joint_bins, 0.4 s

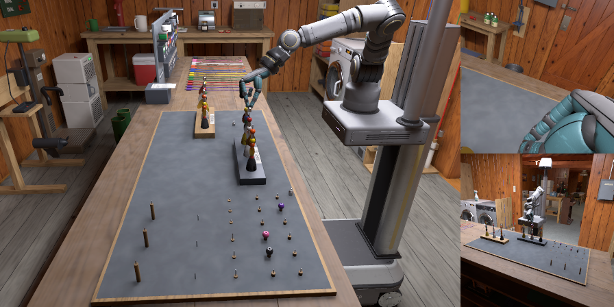R joints -83 39 -71 97 61 32 8, 534 289 208, 7 44 -89, 99 -17 0, 0, tips 13 32 104, 14 43 106, 5 37 57. Torso joints 581. Base. Camera 638 1229 535, -5 -88 -46, -100 5 0

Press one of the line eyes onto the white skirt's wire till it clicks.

131 129 133 130 131 124 125 0 128 128 128 128 128 128 128 128 128 128 128 128 128
